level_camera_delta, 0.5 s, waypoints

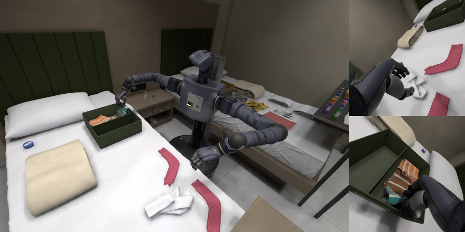R -380 720 1168, 6 100 4, -76 7 -64, 2, tips 8 32 124, 21 47 124, 2 51 126, -13 48 122, -28 49 109. L 168 635 532, -17 98 0, 98 17 4, 38, tips 15 -20 124, 21 -73 125, 4 -73 125, -12 -74 122, -28 -76 109. Base. Camera 1437, 4 56 83, 100 -7 0

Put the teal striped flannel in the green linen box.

R487523488498504503498t513545477i496478488m503485492r500499499l501500500 L500500500t500501500m500500500r500499500l500500500 B500500500
